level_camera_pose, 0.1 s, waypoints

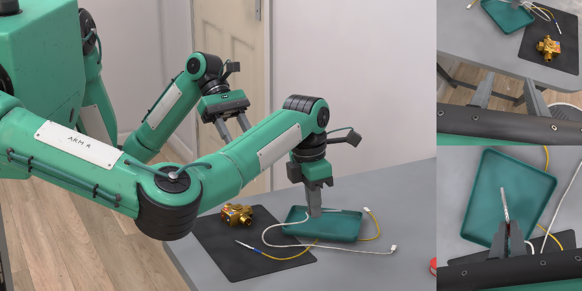R 172 684 1304, 11 99 2, 27 -1 -96, 5. L 30 623 1540, 38 64 -67, -86 -1 -50, 45. Camera 730, -1 38 92, 100 3 0
R543671576511599502527499404005 L508656635538564433414499450045

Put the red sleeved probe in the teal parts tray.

R543676577511599502528499404000 L508656635539564433414499450045
